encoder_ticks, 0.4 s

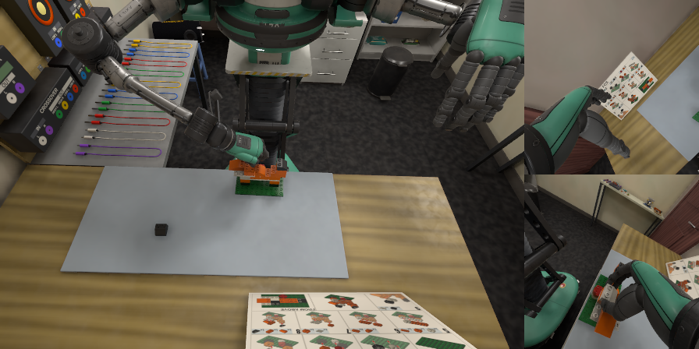R joints 70 49 -89 110 103 -54 -36, 337 -45 137, -22 1 -98, 1 100 1, 26, tips 17 25 123, 24 66 125, 7 65 125, -10 43 56, -22 42 51. L joints 81 61 -37 109 79 -99 25, 456 261 486, 0 0 -100, -97 25 0, 96, tips 15 12 123, 21 -106 124, 4 -106 125, -13 -107 122, -28 -104 102. Torso joints 344. Base. Camera 773 -18 739, -53 1 -85, -3 100 3
2843,2609,1040,3297,3225,1429,1633,26,17,25,123,24,66,125,7,65,125,-10,43,56,-22,42,51,2964,2737,1623,3287,2952,917,2338,96,15,12,123,21,-106,124,4,-106,125,-13,-107,122,-28,-104,102,344,0,0,2048

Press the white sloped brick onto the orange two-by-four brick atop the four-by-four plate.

2844,2611,1041,3302,3221,1427,1641,28,17,23,124,24,68,125,7,67,125,-10,42,56,-21,42,51,2966,2736,1623,3287,2952,916,2338,96,15,12,123,21,-106,124,4,-106,125,-13,-107,122,-28,-104,102,344,0,0,2048
